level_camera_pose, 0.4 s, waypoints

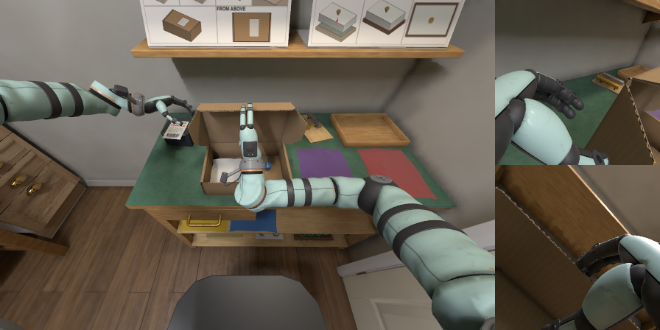R -3 280 375, -3 1 100, 0 -100 1, 63, tips 13 1 105, 19 74 105, 4 78 105. L -196 318 443, 80 50 -32, -37 0 -93, 50, tips 12 -8 104, 18 -71 105, 3 -70 105. Base. Head 0 43. Camera 537, 0 79 62, 100 0 0
R499570344497501600500400501063t500500500i500500500m500500500 L451579361580550468463500407050t500500500i500500500m500500500 B500500500 E500500

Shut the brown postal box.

R505569337488514598503401514047t500514500i499492500m500494500 L451579361580550468463500407049i500501500 B500499500 E499500
